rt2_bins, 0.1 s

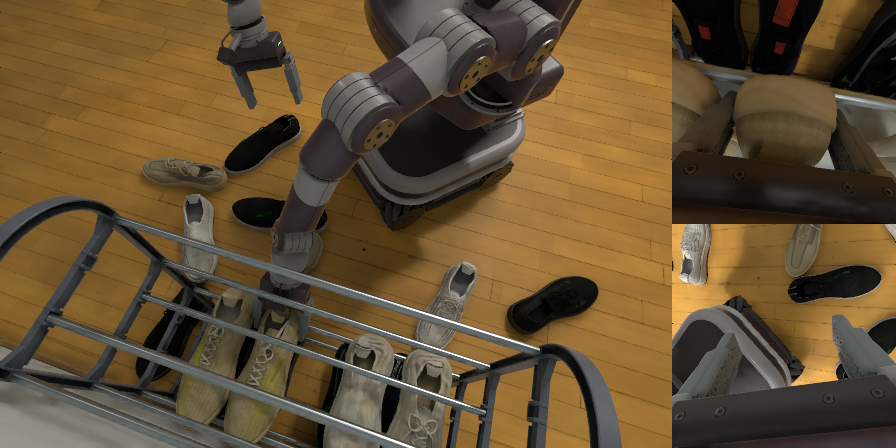R 421 -35 455, -6 35 -93, 81 -53 -25, 94. L 602 346 231, 41 45 -80, -73 69 1, 88. Camera 574 552 1063, -20 -40 -90, -89 45 0

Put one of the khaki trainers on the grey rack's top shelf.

0 128 128 128 128 128 128 0 128 128 129 128 128 128 45
